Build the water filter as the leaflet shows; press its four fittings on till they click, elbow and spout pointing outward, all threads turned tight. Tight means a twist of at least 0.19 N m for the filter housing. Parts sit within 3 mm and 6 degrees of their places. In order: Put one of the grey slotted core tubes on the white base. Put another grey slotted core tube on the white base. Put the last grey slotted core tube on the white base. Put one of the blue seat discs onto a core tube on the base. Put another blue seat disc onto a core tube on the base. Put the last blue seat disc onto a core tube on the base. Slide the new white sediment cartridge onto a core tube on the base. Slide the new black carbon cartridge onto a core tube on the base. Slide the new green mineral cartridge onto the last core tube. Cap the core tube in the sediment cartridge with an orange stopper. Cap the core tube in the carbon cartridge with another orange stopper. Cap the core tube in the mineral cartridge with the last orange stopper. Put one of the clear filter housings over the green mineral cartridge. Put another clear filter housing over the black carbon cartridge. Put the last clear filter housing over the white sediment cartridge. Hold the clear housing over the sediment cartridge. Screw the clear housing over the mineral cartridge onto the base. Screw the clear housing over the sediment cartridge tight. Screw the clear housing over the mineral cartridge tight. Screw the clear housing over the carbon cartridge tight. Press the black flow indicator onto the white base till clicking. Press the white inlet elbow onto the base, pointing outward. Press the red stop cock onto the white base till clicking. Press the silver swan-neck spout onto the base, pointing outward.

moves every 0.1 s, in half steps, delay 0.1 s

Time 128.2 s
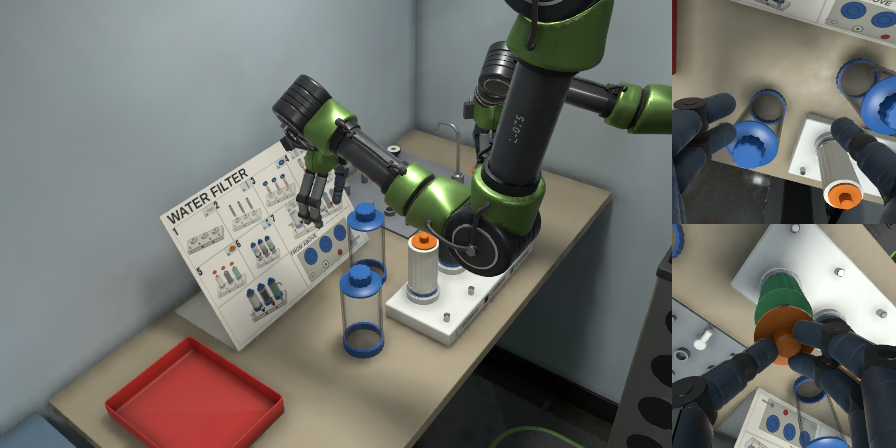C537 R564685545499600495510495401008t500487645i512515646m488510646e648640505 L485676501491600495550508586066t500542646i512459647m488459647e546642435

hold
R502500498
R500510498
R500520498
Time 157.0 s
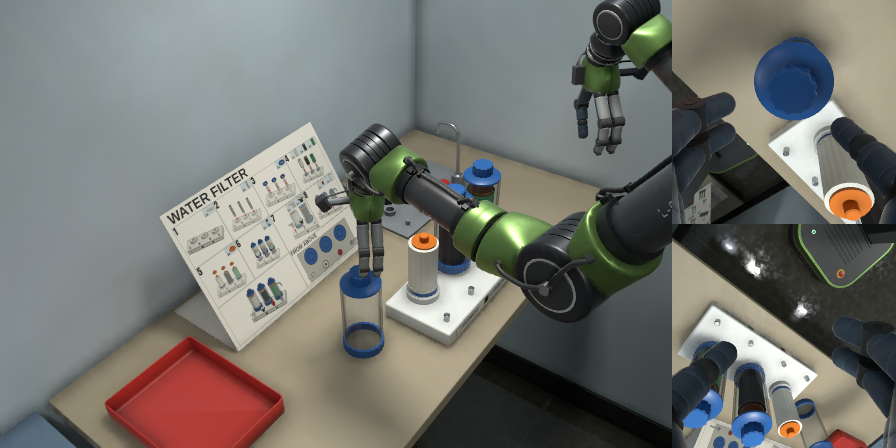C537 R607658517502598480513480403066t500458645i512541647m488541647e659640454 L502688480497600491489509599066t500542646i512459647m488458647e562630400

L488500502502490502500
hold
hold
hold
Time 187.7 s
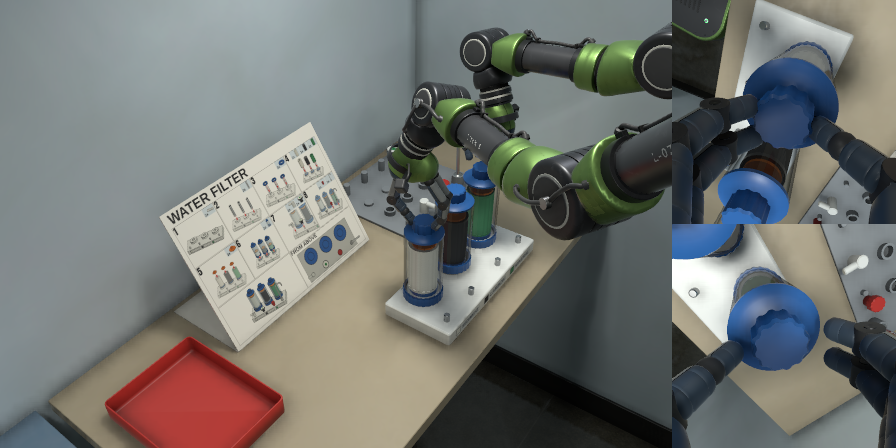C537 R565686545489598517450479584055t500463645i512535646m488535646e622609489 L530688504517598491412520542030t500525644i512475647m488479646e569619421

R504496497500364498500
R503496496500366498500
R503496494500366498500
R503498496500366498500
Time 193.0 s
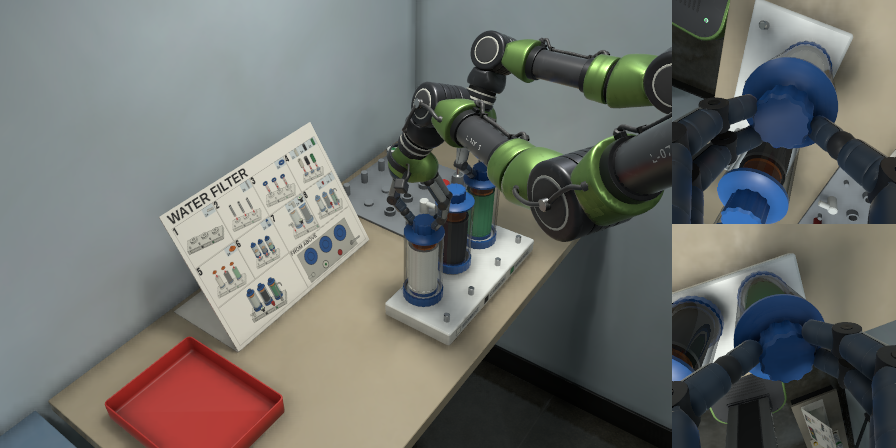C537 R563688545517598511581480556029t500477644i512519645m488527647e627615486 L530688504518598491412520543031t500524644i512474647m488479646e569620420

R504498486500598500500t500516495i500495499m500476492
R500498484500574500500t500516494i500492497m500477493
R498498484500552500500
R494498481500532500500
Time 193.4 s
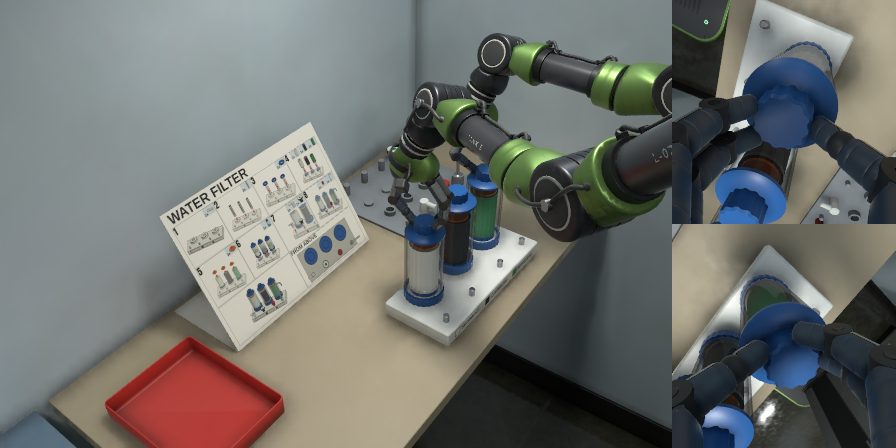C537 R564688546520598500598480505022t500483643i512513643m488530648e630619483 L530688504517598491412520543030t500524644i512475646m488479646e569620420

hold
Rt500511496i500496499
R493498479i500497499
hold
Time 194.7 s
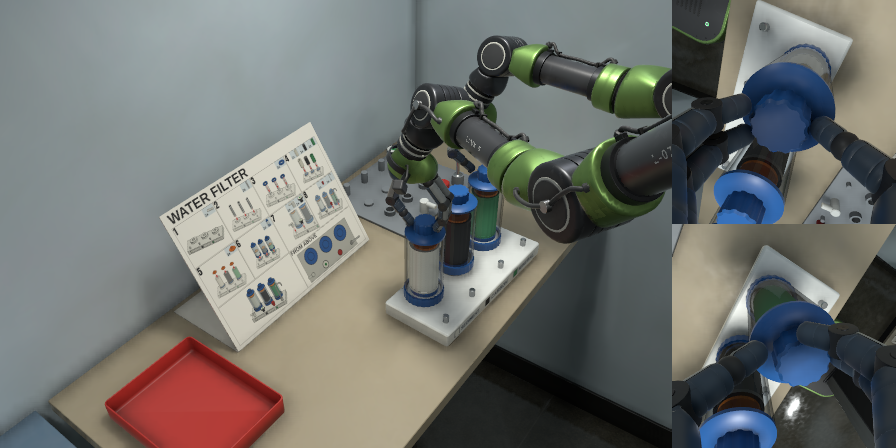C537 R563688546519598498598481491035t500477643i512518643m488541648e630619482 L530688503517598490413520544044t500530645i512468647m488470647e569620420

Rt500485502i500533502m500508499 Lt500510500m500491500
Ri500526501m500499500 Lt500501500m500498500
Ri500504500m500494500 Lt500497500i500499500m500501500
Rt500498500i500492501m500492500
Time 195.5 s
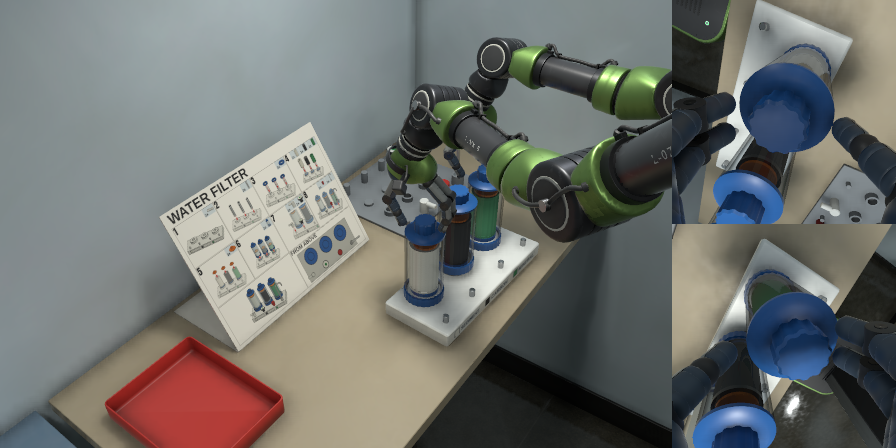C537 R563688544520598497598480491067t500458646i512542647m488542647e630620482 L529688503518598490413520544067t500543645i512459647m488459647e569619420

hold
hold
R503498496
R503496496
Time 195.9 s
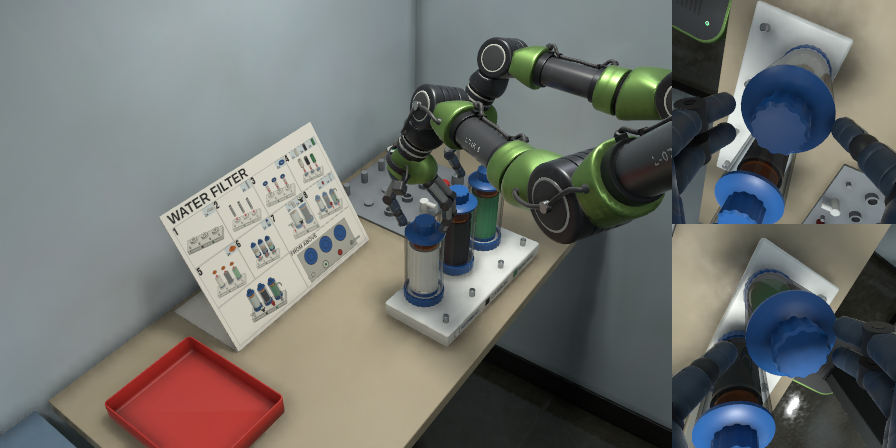C537 R563688544520598498598480491066t500458646i512541647m488541647e630620482 L530688502518598491413520544066t500542645i512459647m488459647e569620420

R504494497 L500494498
R507490495 L501488496
R509482493 L501480496
R509472493 L503472496
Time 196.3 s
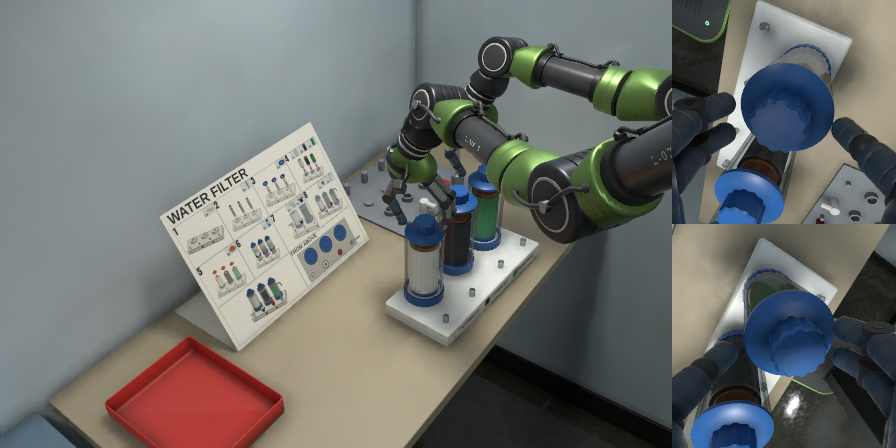C537 R564687544520598498598480491066t500458646i512541647m488541647e631620482 L529687503518598491413520544066t500542645i512459647m488459647e569620420

R507462495 L503464496
R504456497 L502456498
R503460496 L500460498
R503472496 L500472498
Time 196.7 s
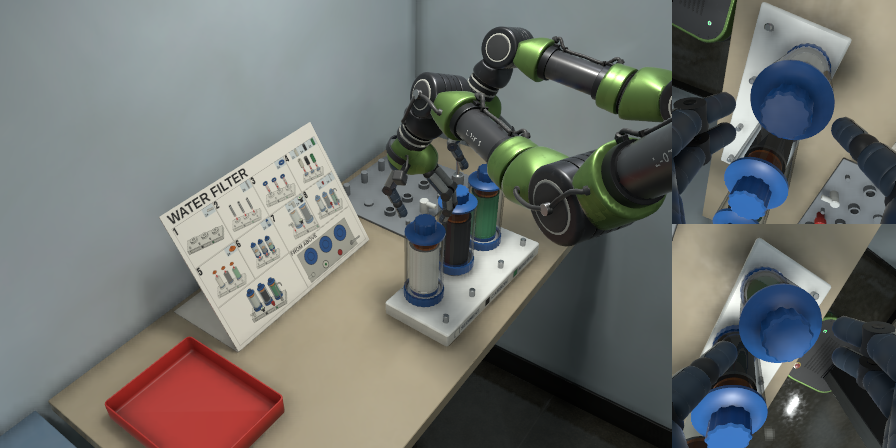C537 R565682543519598498598480491066t500458646i512541647m488541647e632621481 L530682503518598491412520544066t500542645i512459647m488459647e569620420

hold
hold
hold
hold
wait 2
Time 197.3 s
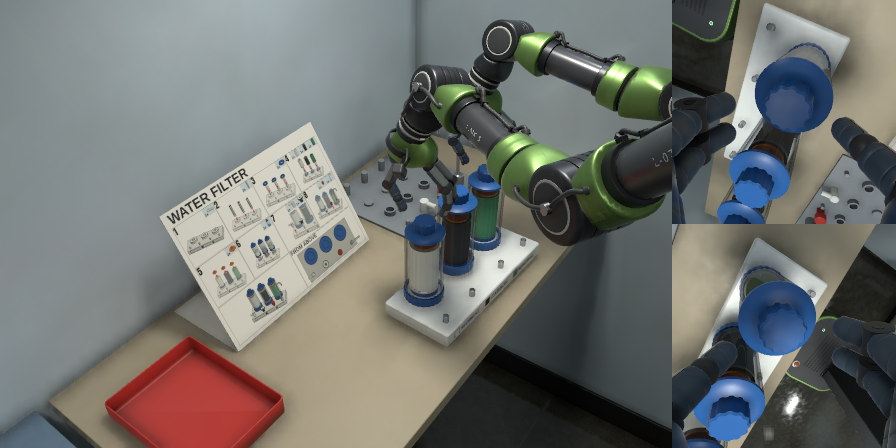C537 R565679543520598498598480491066t500458646i512541647m488541647e632622481 L530679503518598491413520544066t500542645i512459647m488459647e569620420

R502498500
hold
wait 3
R498498498502490500500 L500486486504494499500t500495500i500505500m500505500
R496498499504478499500 L504474472508488497500
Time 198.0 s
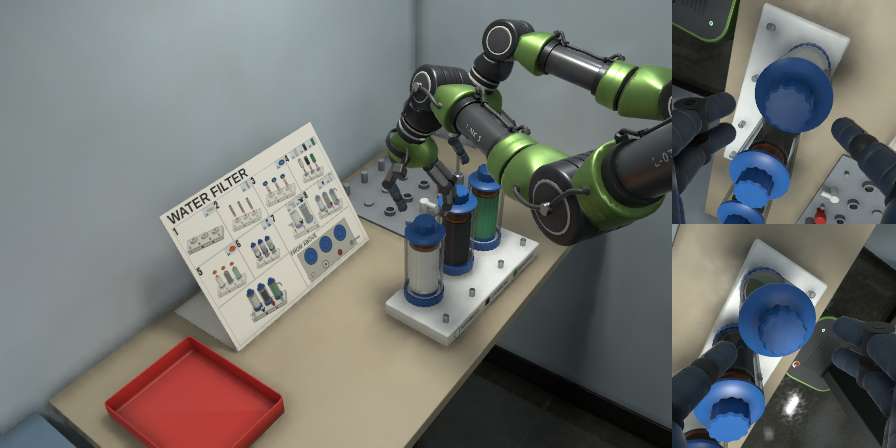C537 R565679544520598498598480491066t500458646i512541647m488541647e632621481 L530680503518598491413520544066t500542645i512459647m488459647e569620420

R492498499506454497500 L517450448514476500500t500495500i500505500m500505500
R486496498509430495500 L534426424520466505500t500495500i500505500m500505500
R480496499509404493500 L555404404523460509500t500495499i500504499
R476492501511386493500 L570394396525456511500t500498500i500503500
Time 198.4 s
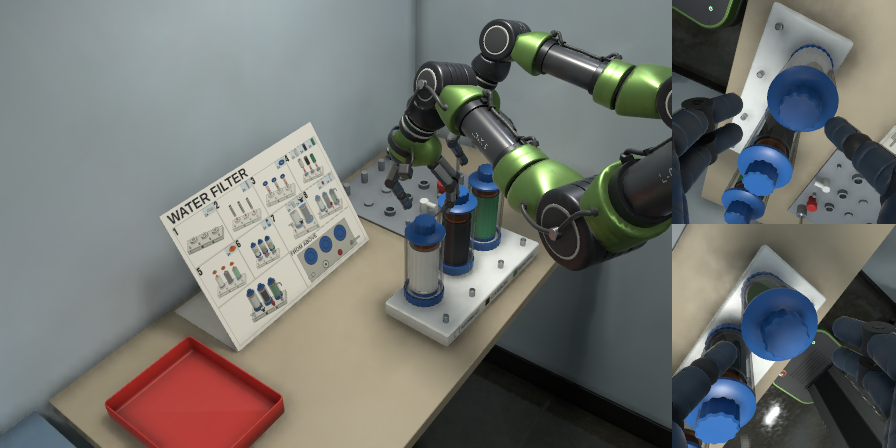C537 R564680544521598504597479510066t500458646i512541647m488541647e631620481 L531674497518598499408518536055t500537645i512464647m488464647e572626412

R474492501511376493500 L571400402523458511500t500493499i500506499m500506499
R472490498511370493500 L566414416519464511500t500500501i500500501m500501500
R470490496511368495500 L549436438513472508500i500499500
R471490494511368493500 L534456456510482503500
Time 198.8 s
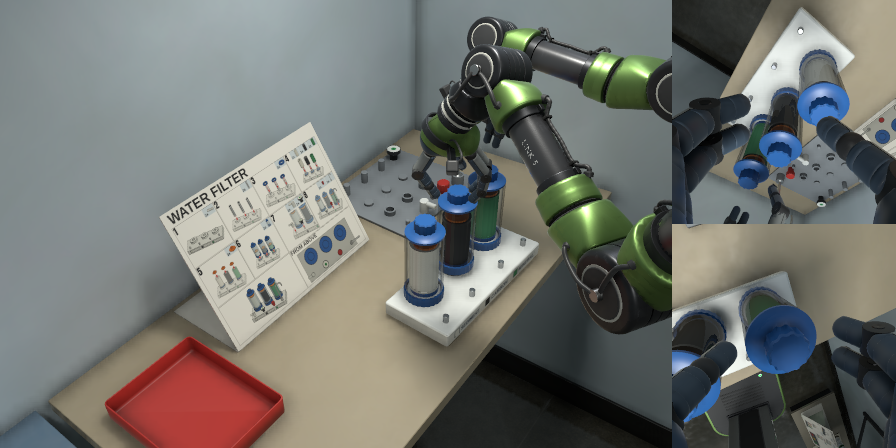C537 R560679545517596523572473563066t500458646i512541647m488541647e626616483 L541658483510598515402508517045t500531645i512469646m488469646e580636397

R473492492511368493500 L520474474
R473492488511368493500 L510488487502494500500
R476492485509368491500
R479496479507368491500
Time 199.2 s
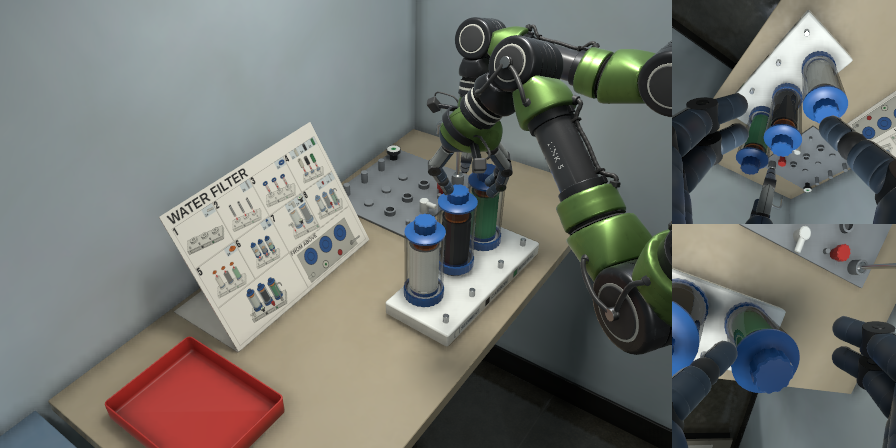C537 R555677545498594535513466593066t500458646i512541647m488541647e623613484 L545653477507598520401506509049t500534646i512467646m488468647e583638392

R481498473508368489500
R484500472508368489500
R486502468508368489500
R488504466508368489500
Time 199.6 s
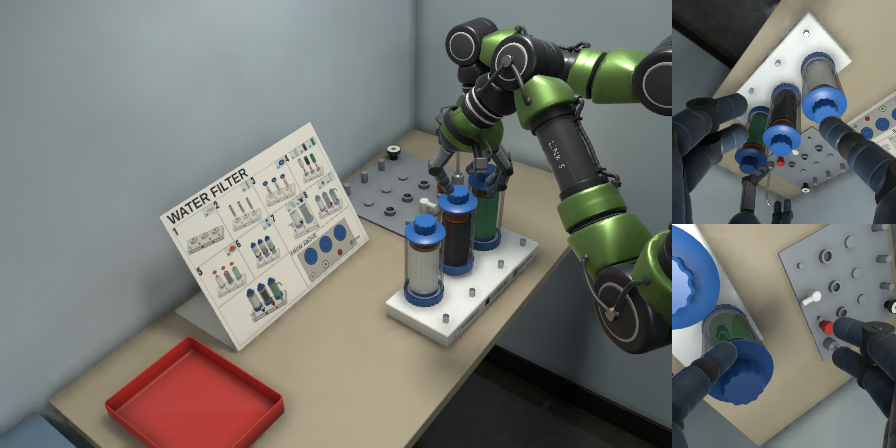C537 R551677542479593531448462576066t500458646i512541647m488541647e620612482 L545653477507598520400505508049t500534646i512467646m488468647e583638392

R490504466507368491500
R491504464507368491500
R493504465508368489500
R494502467508368489500
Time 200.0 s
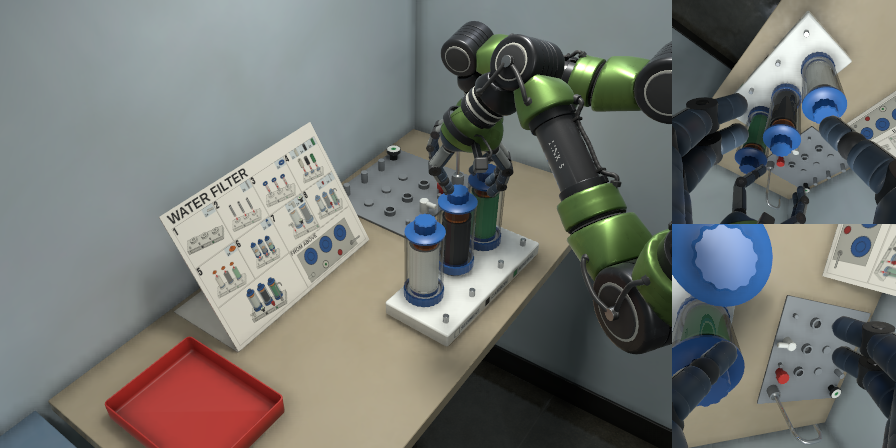C537 R548678537467593515409464522066t500458646i512541647m488541647e620614479 L545653477507598520400505508049t500534646i512467646m488468647e583638392

R498500467509368489500
R500500470509368489500
R502498472509368491500
R501494476509368491500
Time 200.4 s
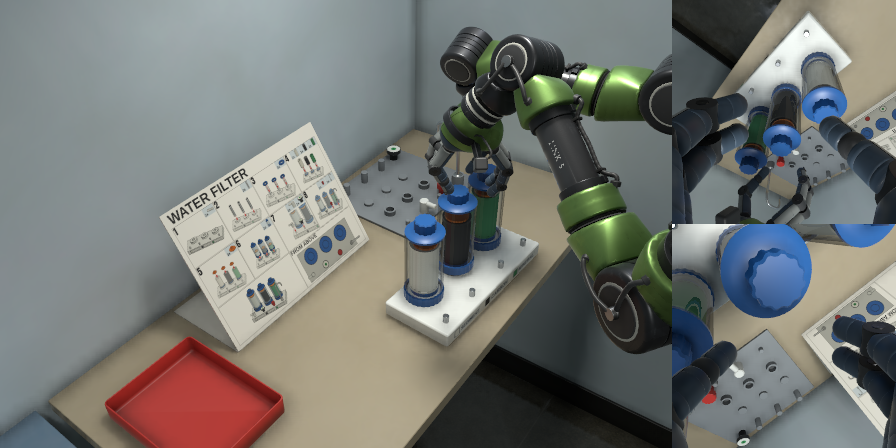C537 R547679532468595495416469455066t500458646i512541647m488541647e621617476 L545653477507598520400505508049t500534646i512467646m488468647e583638392

R503494478511368489500
R503490480511368489500
R503492480511368491500
R503492480511368491500
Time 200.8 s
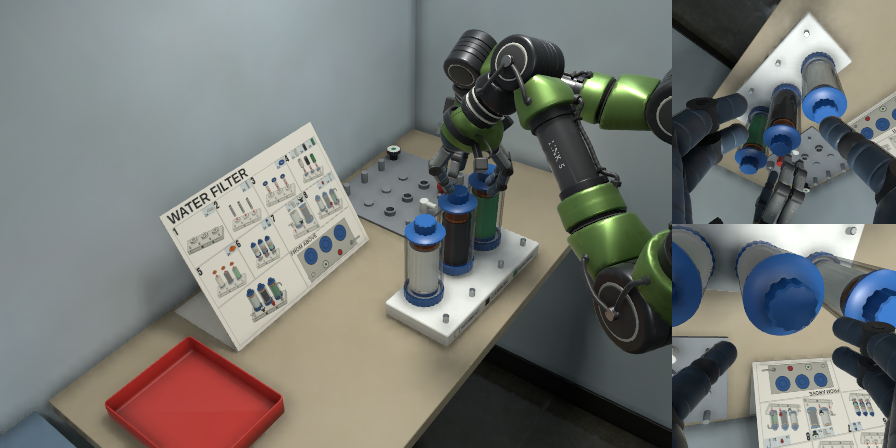C537 R547678528482597481465476410066t500458646i512541647m488541647e623620473 L545653477507598520400505508049t500534646i512467646m488468647e583638392

R503492480513372494500
R503492480513380494500
R502494482511396493500
R502496486509414495500
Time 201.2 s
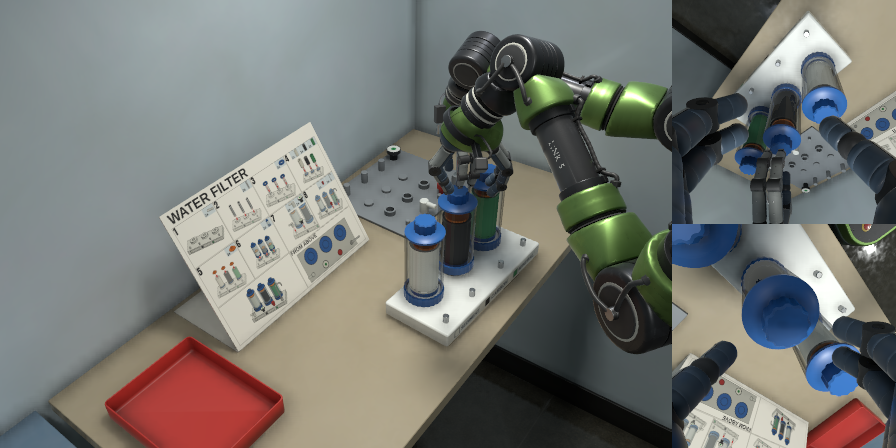C537 R548677525501598481531482407066t500458646i512541647m488541647e625623470 L545653477507598520400505508049t500534646i512467646m488468647e583638392

R502498488506436497500
R501498492504456499500
R501498494504474499500
R501498496502488500500
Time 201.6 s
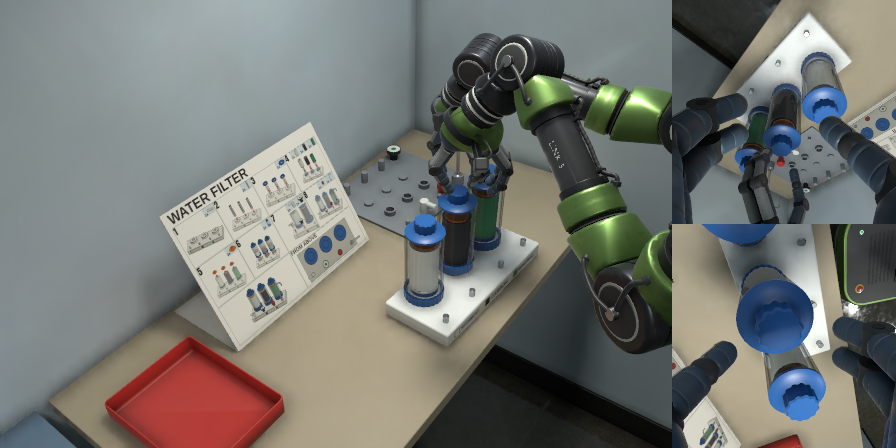C537 R548677523510599487565484425066t500458646i512541647m488541647e626624469 L545653477507598520400505508049t500534646i512467646m488468647e583638392

hold
hold
R502498498
hold
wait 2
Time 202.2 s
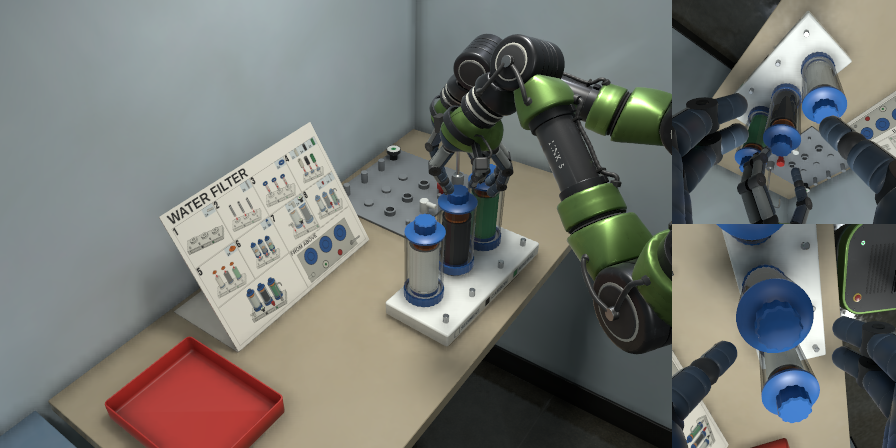C537 R548677523511599489568484429066t500458646i512541647m488541647e627624469 L545653477507598520400505508049t500534646i512467646m488468647e583638392

L502498498
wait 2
R502512498t500505500i500495500m500495500
R502526498
R503540496t500505500i500495500m500495500
R503546496t500505500i500495500m500495500
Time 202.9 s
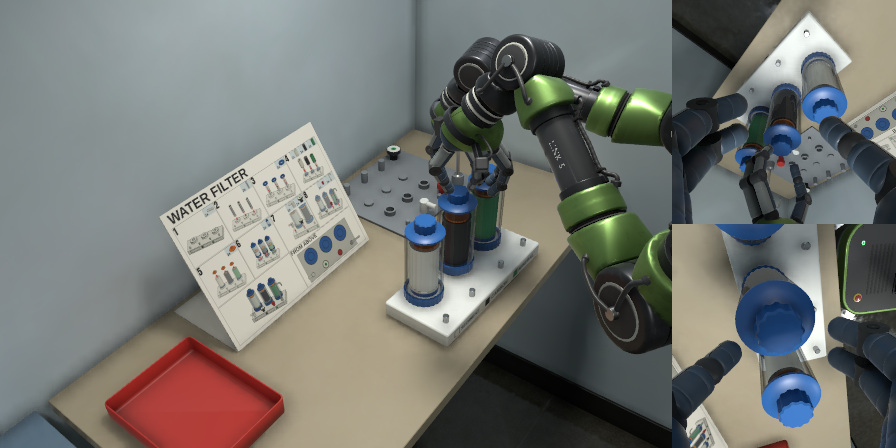C537 R548679523511599488568484429058t500462646i512537647m488538647e627624469 L545653477507598520400505508049t500534646i512467646m488468647e583638392

R503542496t500505500i500495500m500495500
R502532498t500505500i500495500m500495500 L502500498
R502518498t500505500i500495500m500495500
Rt500505500i500495500m500495500
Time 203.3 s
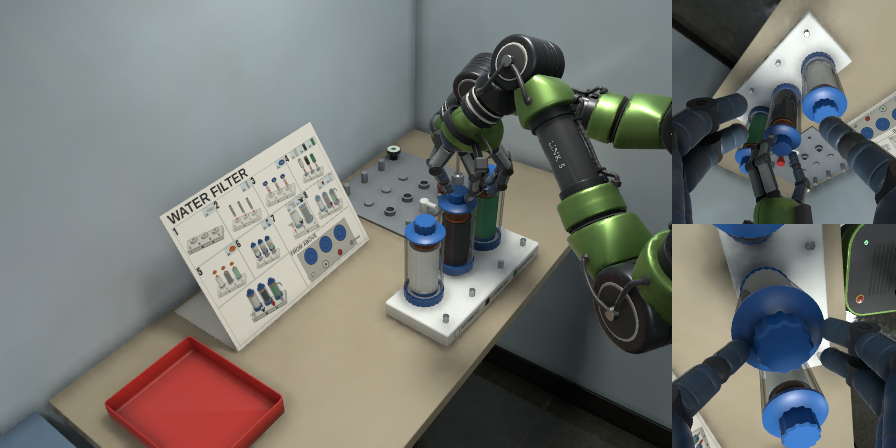C537 R548685523511599488568484429047t500467646i512532647m488532647e627624469 L545653477507598520400505508049t500534646i512467646m488468647e583638392

Rt500505500i500495500m500495500
Rt500505500i500495500m500495500
Rt500506500i500495500m500495500
Rt500506500i500495500m500495500
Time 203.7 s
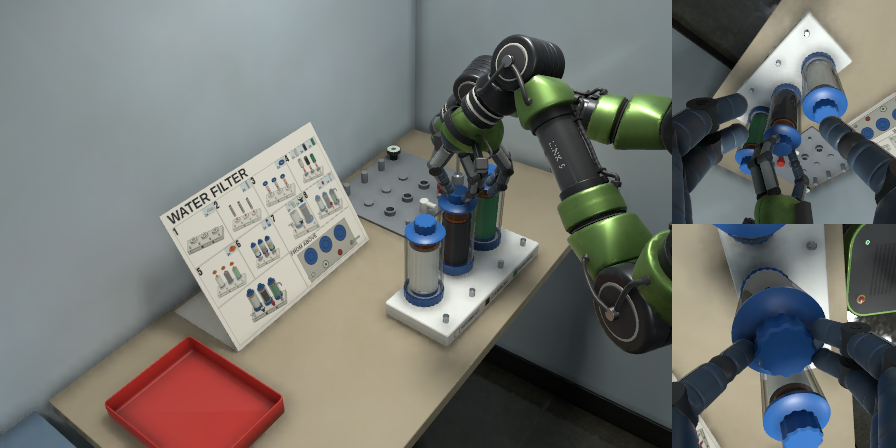C537 R548686523511599489568484429037t500472646i512526647m488526647e627624469 L545653477507598520400505508049t500534646i512467646m488468647e583638392

Rt500500499i500498500m500495500
Rt500509497i500494498m500494498
Rt500517494i500488496m500489496
Rt500524491i500484495m500484495
Rm500485495
Rt500522492
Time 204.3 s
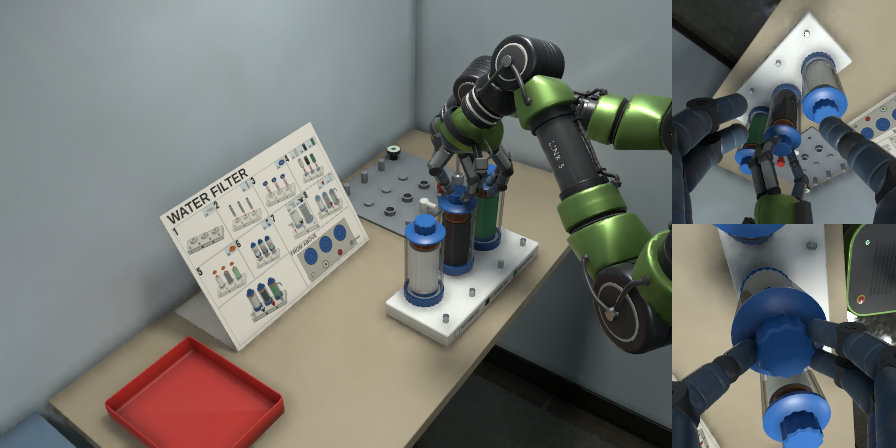C537 R548686523511599489568484429032t500475645i512524646m488524646e627625469 L545653478507598520400505508049t500534646i512467646m488468647e583638392

R502496498500502500500
R502496498500512500500
R502498498500530500500 L502498498
R504498499500560500500
R504498499500588500500
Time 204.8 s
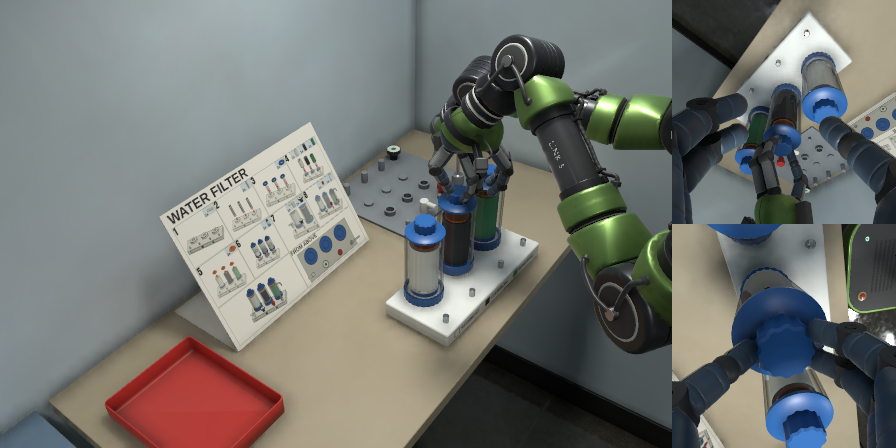C537 R548686523510599488565484425031t500475645i512524646m488524646e627624469 L545653477507598520400505508049t500534646i512467646m488468647e583638392

R504498499500610500500
R506498499500624498500
R506498497500630498500
R506498497502634498500
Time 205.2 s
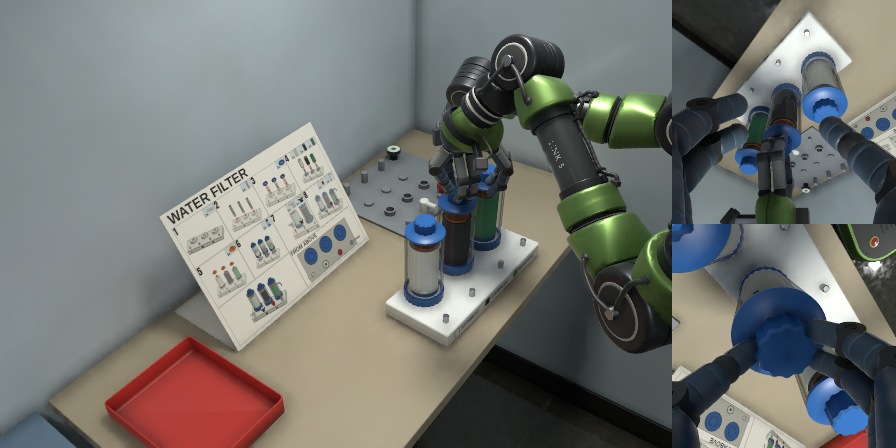C537 R548686523503599484520483403031t500475645i512524646m488524646e624623469 L545653478507598520400505508049t500534646i512467646m488468647e583638392

R506498497502634498500
R505498495500636498500
R505498495500636498500
R505498495500634498500
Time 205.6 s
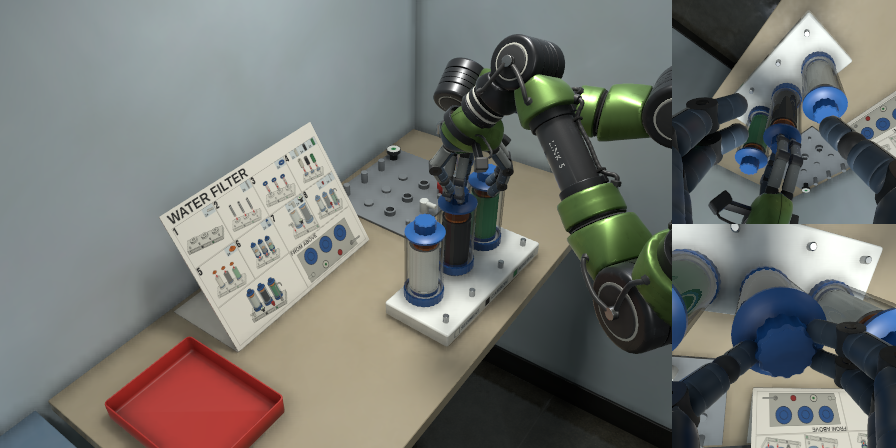C537 R549687523491599486451484414031t500475645i512524646m488524646e619618471 L545653478507598520400505508049t500534646i512467646m488468647e583638392

R505498495500634498500
R503498494500634498500
R503496494498634498500
R503496494498634500500
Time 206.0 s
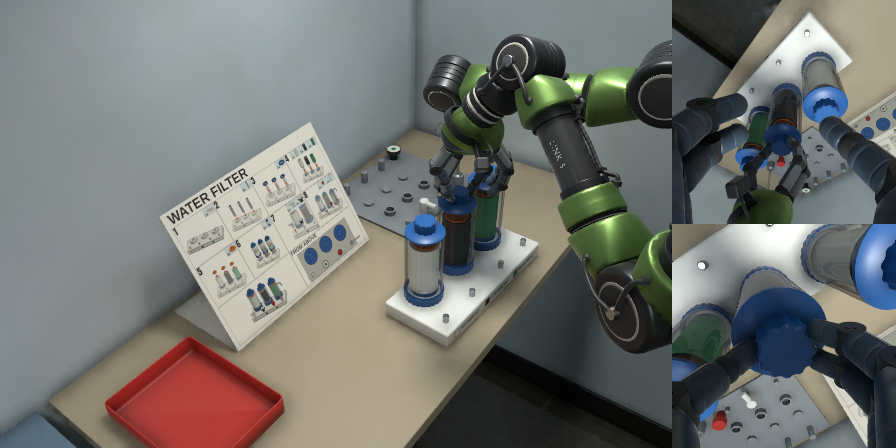C537 R549687523484599495407484468031t500475645i512524646m488524646e613611475 L546653478507598520400505508049t500534646i512467646m488468647e583638392

R501496494498634500500
R501496494498636500500
R501496494498636500500
R499496494498636500500
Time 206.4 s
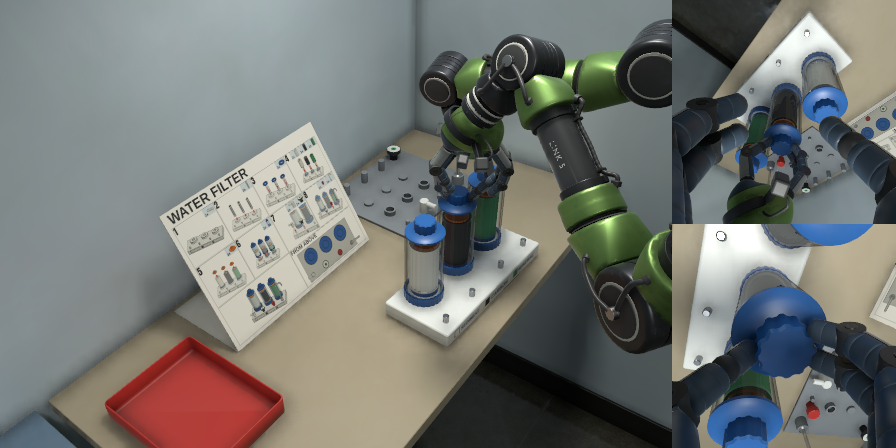C537 R549687522485599506409484537031t500475645i512523646m488524646e611605479 L545653478507598520400505508049t500534646i512467646m488468647e583638392

R499496496498634500500
R499496496498634502500
R499496496500634502500
R498496498500636502500
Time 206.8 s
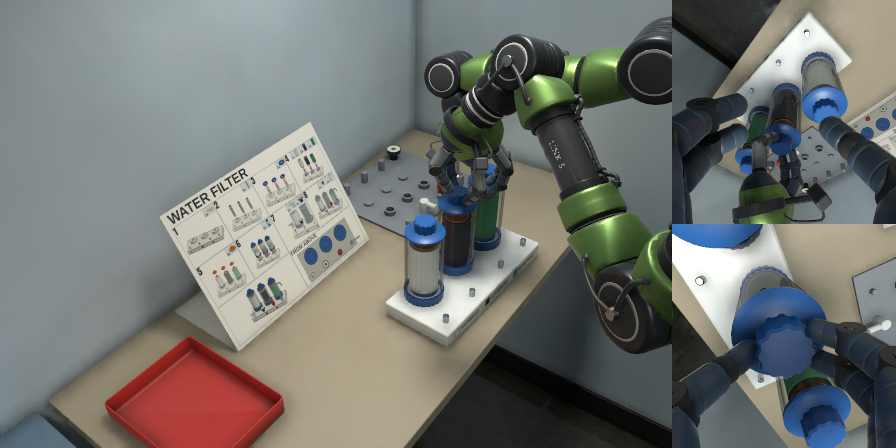C537 R549687522494599515456484588031t500475645i512523646m488524646e613606481 L545653478507598520400505508049t500534646i512467646m488468647e583638392

R498496498500636502500
R498496500498636502500
R498496500500634502500
R498496500500634502500
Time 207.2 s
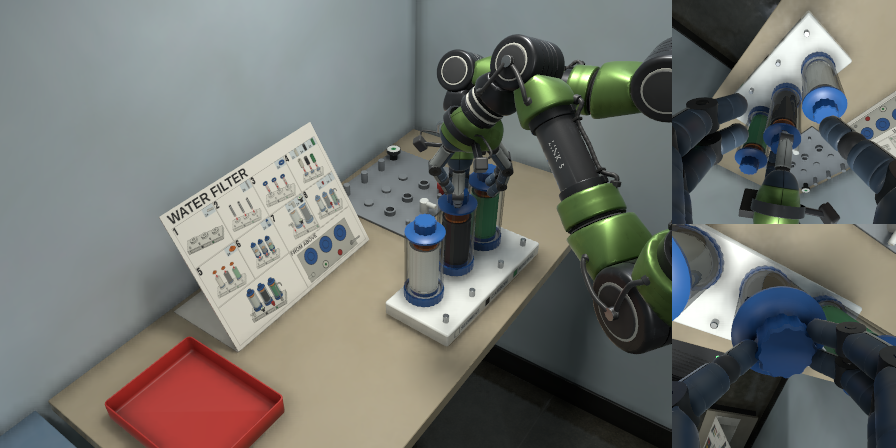C537 R548687522505599516525484595031t500475645i512524646m488524646e619613479 L545653477507598520400505508049t500534646i512467646m488468647e583638392

R500496500502634502500
R500496500501634504500
R500496502501634504500
R502496502502634502500
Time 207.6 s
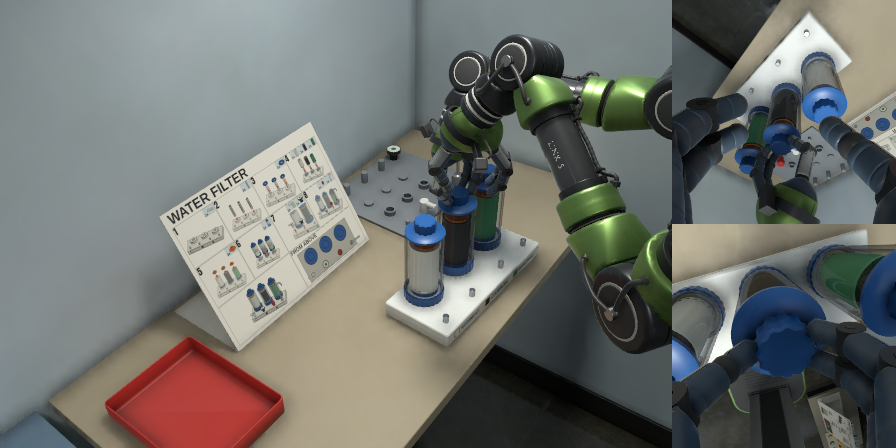C537 R548687522514599509582483555031t500475645i512524646m488524646e624620475 L545653478507598520400505508049t500534646i512467646m488468647e583638392

R502496502502630502500
R502496500502622502500
R502496500502600502500
R502496500502576502500
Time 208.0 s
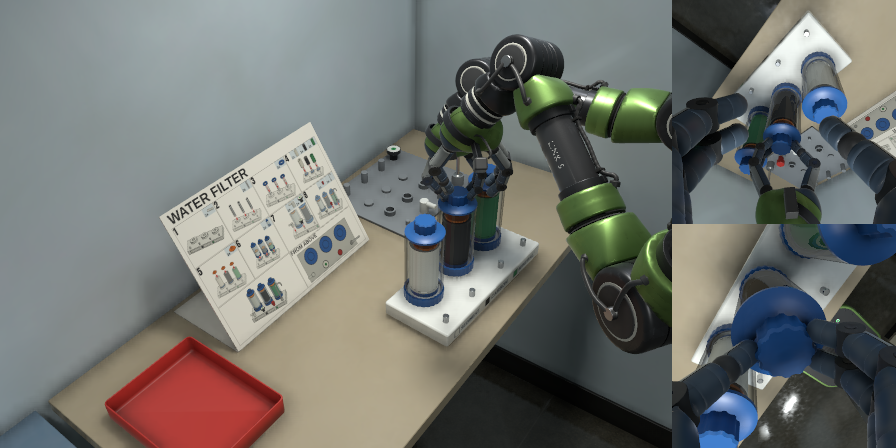C537 R548687523516599497598484490031t500475645i512524646m488524646e627624471 L545653478507598520400505508049t500534646i512467646m488468647e583638392

R502496498502546500500
R502496498
hold
hold
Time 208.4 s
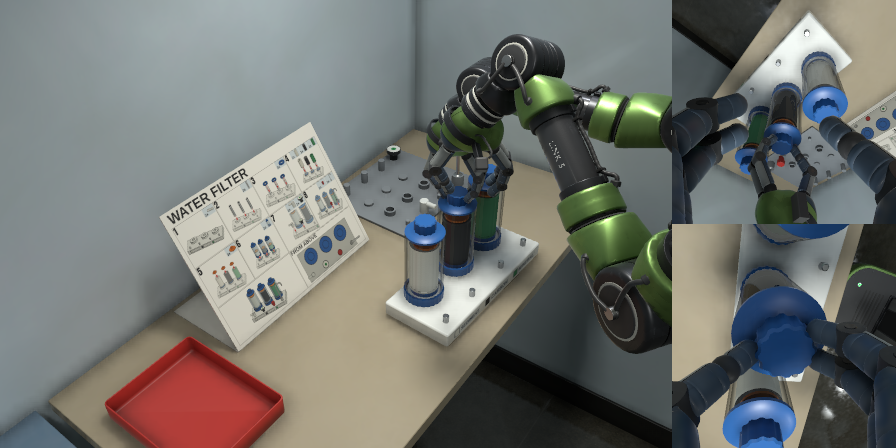C537 R548687523514599493589484458031t500475645i512524646m488524646e627624470 L545653478507598520400505508049t500534646i512467646m488468647e583638392

Rt500521493i500484495m500484495
hold
Rt500516495i500488496m500488496
R502496498500498500500t500505499i500496499m500496499
R502494498500496500500t500499500i500501500m500501500
R502492498500494500500t500498500i500502500m500502500
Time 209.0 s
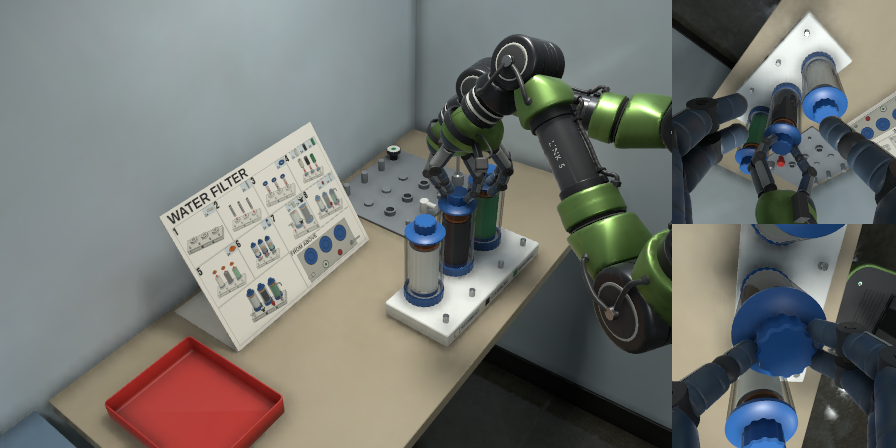C537 R548687523514599493589484457032t500474645i512524646m488524646e627624470 L545653478507598520400505508049t500534646i512467646m488468647e583638392

R502490498500492500500t500497500i500503500m500503500
R502488498500490500500t500497500i500504500m500504500
R502490498500488500500t500491500i500510500m500510500
R500492498500474500500
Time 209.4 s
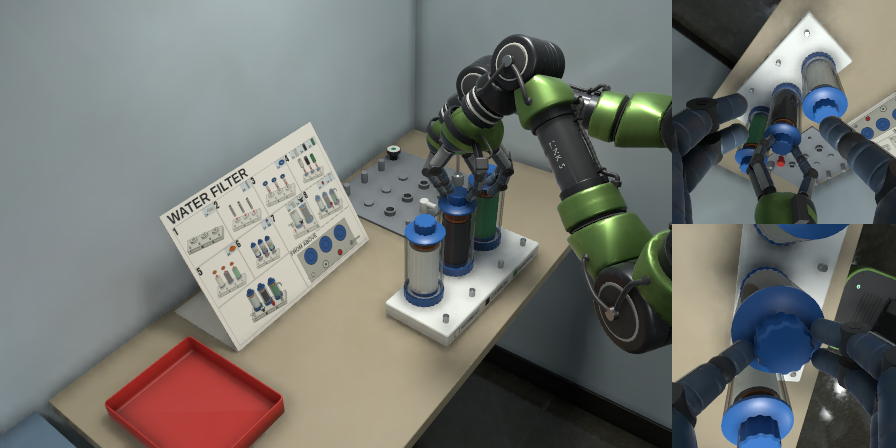C537 R548686523514599493591484461039t500471645i512527646m488527646e627624470 L545653477507598520400505508049t500534646i512467646m488468647e583638392

R501496496500454500500
R501498496500424500500t500498500
R503498496500400500500
R503498494500382502500
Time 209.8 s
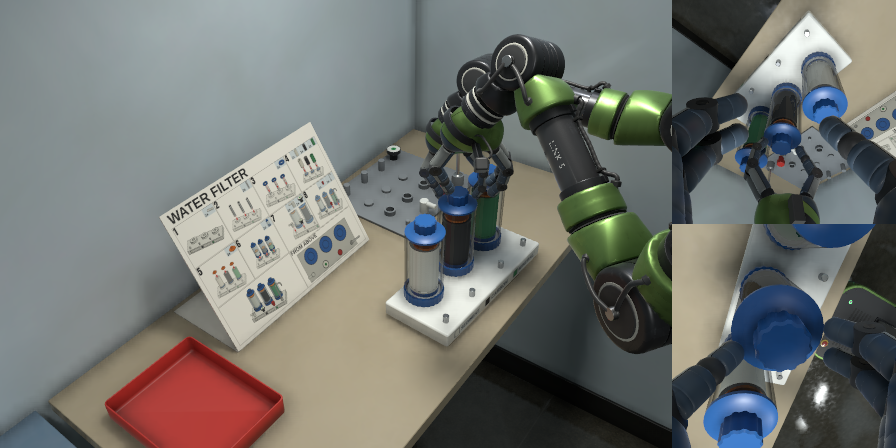C537 R548686522516599497597484480055t500463645i512535646m488535646e627624471 L545653478507598520400505508049t500534646i512467646m488468647e583638392

R503498494500372502500
R501498494500368502500
R501496496500366502500
R501496496498368502500
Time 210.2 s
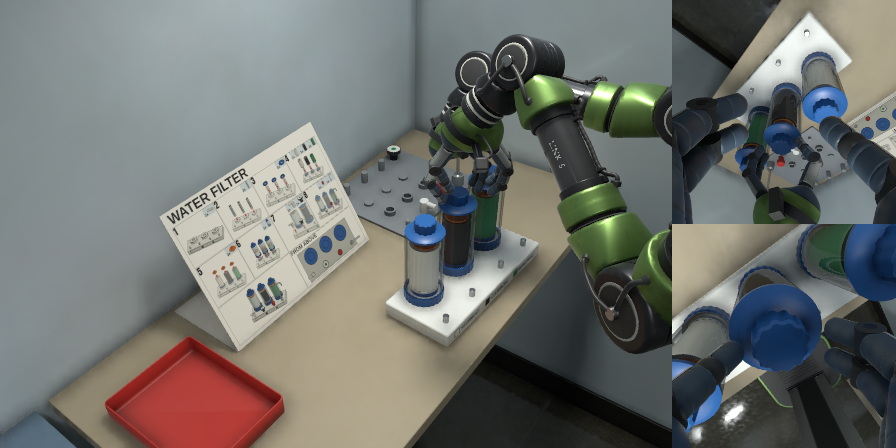C537 R549686522515599507589484543055t500463645i512536646m488536646e625621474 L545653478507598520400505508049t500534646i512467646m488468647e583638392

R503498496498368502500
R505498495498368500500
R505498495498366500500
R504496497498366500500
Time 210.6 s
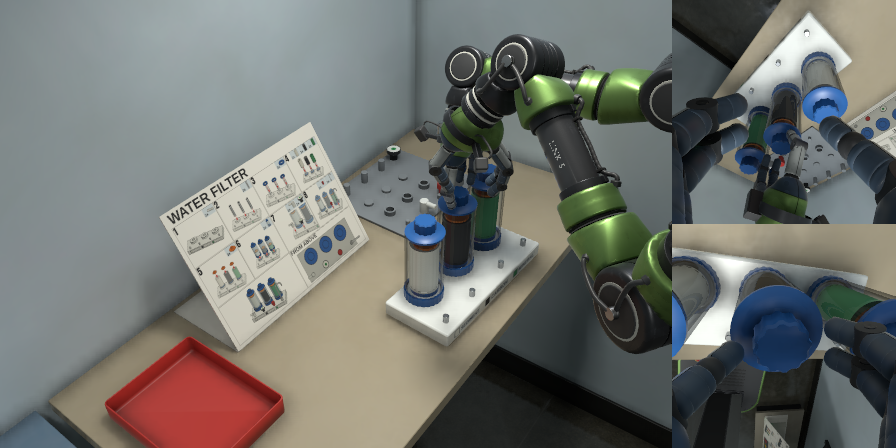C537 R549686522506599515539484591055t500463645i512536646m488536646e621615478 L545653478507598520400505508049t500534646i512467646m488468647e583638392

R504496497498368500500
R504496497500368500500
R504496497500368500500
R504496497500368500500
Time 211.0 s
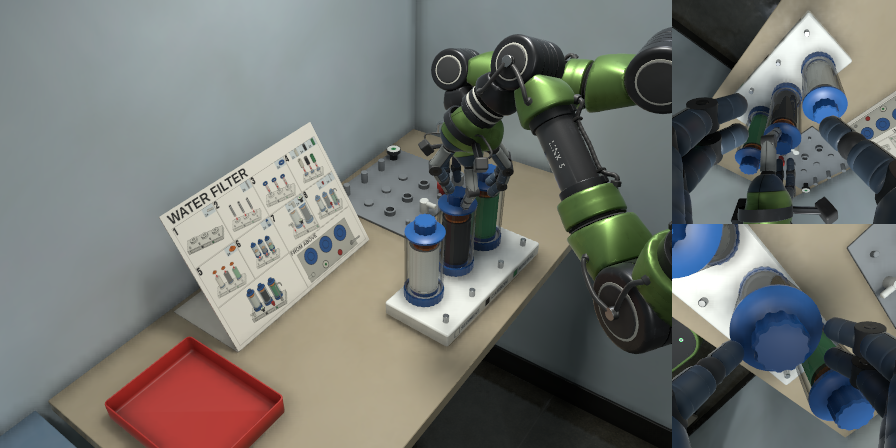C537 R549686522495599515470484594055t500463645i512536646m488536646e615609480 L545653478507598520400505508049t500534646i512467646m488468647e583638392

R506496497500368498500
R506496499500366498500
R506498499500366498500
R504498499500366498500
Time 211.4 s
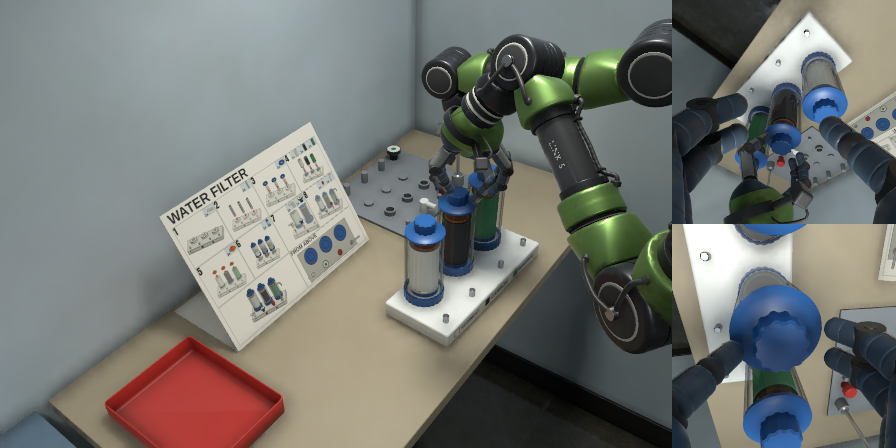C537 R549686523485599508416483551055t500463645i512536646m488536646e612606479 L545653478507598520400505508049t500534646i512467646m488468647e583638392

R504498499500368498500
R502496498500368498500
R504496501502368498500
R504498501502366498500
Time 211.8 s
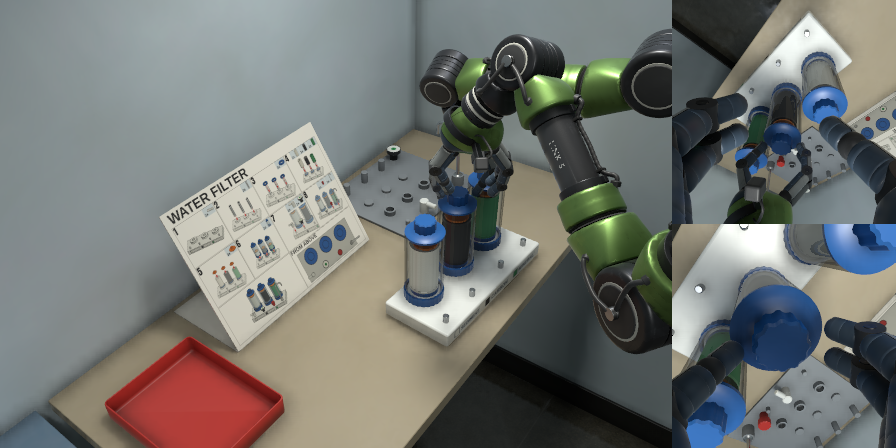C537 R549685523484599497403483483055t500463645i512536646m488536646e613609476 L545653478507598520400505508049t500534646i512467646m488468647e583638392

R502498500502366500500
R502498500502366500500
R500498500502368500500
R500498500502368500500
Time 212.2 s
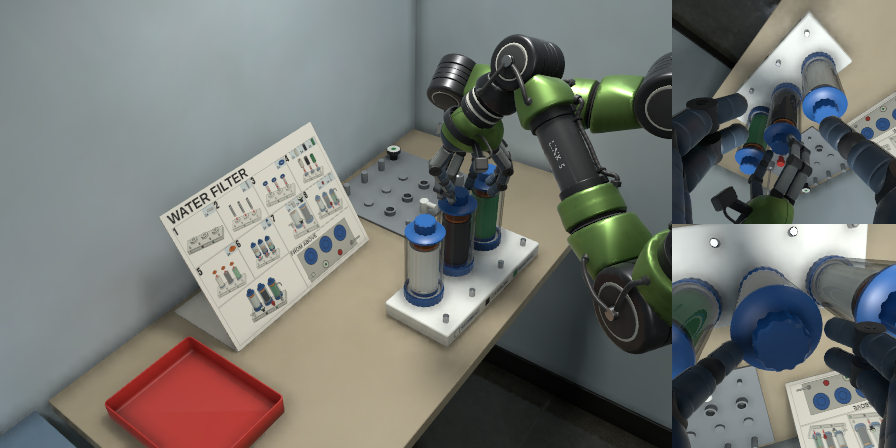C537 R548685523489599487438483423055t500463645i512536646m488536646e617616472 L545653477507598520400505508049t500534646i512467646m488468647e583638392

R500498500502368500500
R500500500502368500500
R500502498502368500500
R500504498502374502500
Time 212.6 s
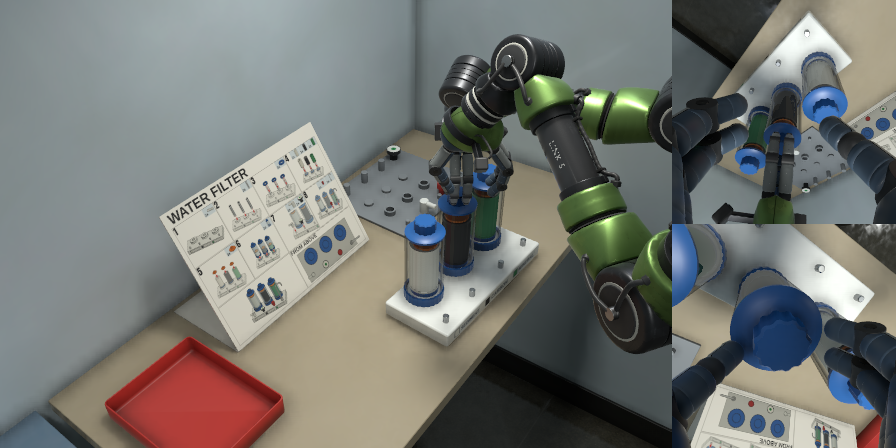C537 R548685523501599483504483402055t500463645i512536646m488536646e622621469 L545653478507598520400505508049t500534646i512467646m488468647e583638392

R500506500502386502500
R500506500502410502500
R500504500502434502500
R500500498502460502500
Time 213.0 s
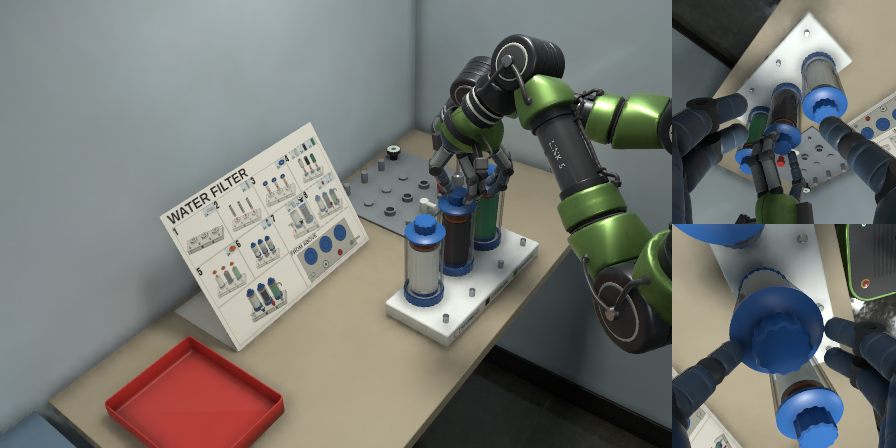C537 R548687523510599487561483423055t500463645i512536646m488536646e626624469 L545653478507598520400505508049t500534646i512467646m488468647e583638392

hold
hold
hold
hold
